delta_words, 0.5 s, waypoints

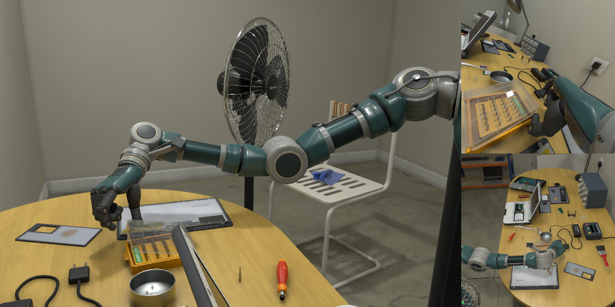R -206 369 708, 9 88 -46, -44 -38 -81, 24, tips 16 20 106, 16 74 108, 7 43 75, -10 40 66, -21 39 59. Camera 413, 0 29 96, 100 0 0

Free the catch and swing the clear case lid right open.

R right 12 up 31 away 3 tipnear 7 ccw 1 tipright 3 open 1t500500500i501501500r500500500l500500500
